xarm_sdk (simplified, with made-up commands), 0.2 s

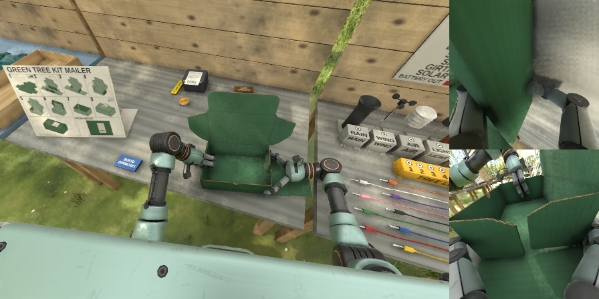R 455 -106 32, -4 98 -19, 99 1 -14, 126, tips 0 -93 133, 12 97 132, -12 97 132. L 463 121 21, 22 -43 -88, 9 90 -42, 9, tips 0 13 127, 12 -13 129, -12 -13 129. Base. Head 7 56. Camera 123 8 660, 55 7 -83, 12 -99 0
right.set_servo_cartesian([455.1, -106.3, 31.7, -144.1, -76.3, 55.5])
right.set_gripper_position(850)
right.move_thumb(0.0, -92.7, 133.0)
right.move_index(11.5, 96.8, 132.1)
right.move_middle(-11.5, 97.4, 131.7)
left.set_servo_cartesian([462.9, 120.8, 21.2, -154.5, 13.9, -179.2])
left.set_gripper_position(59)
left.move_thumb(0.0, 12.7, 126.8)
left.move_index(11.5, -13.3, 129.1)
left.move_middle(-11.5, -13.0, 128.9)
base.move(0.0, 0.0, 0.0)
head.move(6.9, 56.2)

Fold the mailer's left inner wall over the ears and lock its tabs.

right.set_servo_cartesian([454.9, -104.9, 31.6, -144.1, -76.4, 55.7])
right.move_thumb(0.0, -89.7, 136.0)
right.move_index(11.5, 90.8, 136.1)
right.move_middle(-11.5, 96.3, 132.4)
left.set_servo_cartesian([462.5, 120.6, 21.7, -150.3, 13.7, -179.2])
left.set_gripper_position(0)
left.move_thumb(0.0, -0.2, 118.8)
left.move_index(11.5, -3.3, 124.8)
left.move_middle(-11.5, -3.1, 124.8)
base.move(0.0, -0.1, 0.0)
head.move(6.8, 56.2)
